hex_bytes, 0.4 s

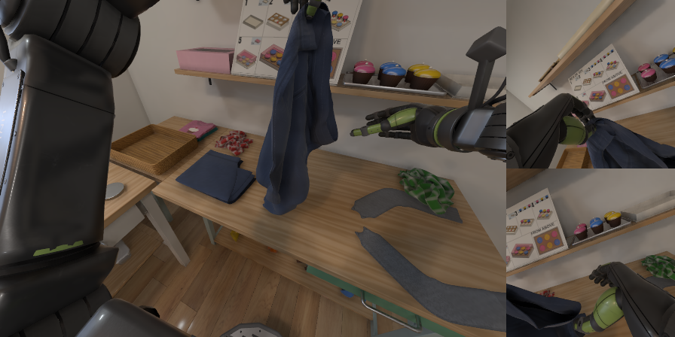R 262 178 366, -59 52 62, 72 -1 70, 78, tips 15 0 125, 21 93 126, 4 93 125, -12 94 122, -27 95 107. L 99 -22 389, 2 90 43, -4 43 -90, 0, tips 14 -47 123, 21 -63 125, 4 -62 125, -13 -57 122, -28 -59 110. Base. Head 20 40. Camera 1407, 0 65 76, 100 0 0

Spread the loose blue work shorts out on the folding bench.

7EC7D288E8008008004767FF8378088007C48048007C88028017BF8007FF7BF81A800800800800800800FFF800800800800800800800800800800800800800800800800800800800800
